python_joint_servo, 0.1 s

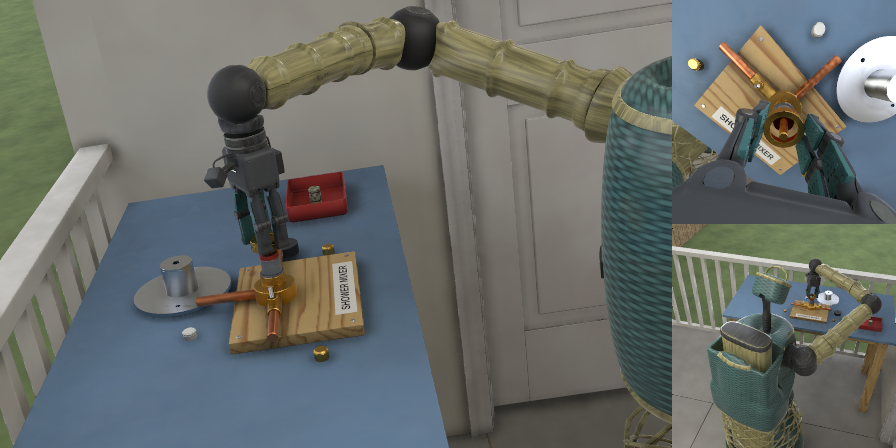R joints 108 24 88 96 107 94 -154, 711 52 132, 0 0 -100, 73 -68 0, 46. Torso joints 440. Base. Camera 163 1272 702, 30 -87 -39, -95 -27 -15
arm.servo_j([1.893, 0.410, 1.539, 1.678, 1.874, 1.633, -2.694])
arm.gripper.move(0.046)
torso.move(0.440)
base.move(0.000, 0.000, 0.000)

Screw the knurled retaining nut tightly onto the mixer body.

arm.servo_j([1.889, 0.412, 1.535, 1.682, 1.870, 1.627, -2.691])
arm.gripper.move(0.037)
